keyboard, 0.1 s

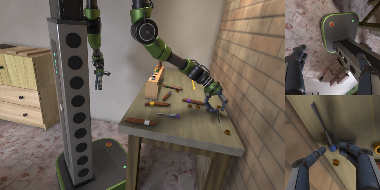R 432 397 812, 39 92 -8, -77 37 52, 33, tips 0 -27 145, 12 23 145, -12 25 146. L -294 492 1218, 2 92 -38, 38 -36 -85, 126, tips 0 75 145, 12 -74 147, -12 -74 147. Base. Camera 1181, 3 39 92, 100 -8 0

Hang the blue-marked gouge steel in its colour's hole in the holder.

R> d1 r2 e1 j2 z7 index 0 1 1
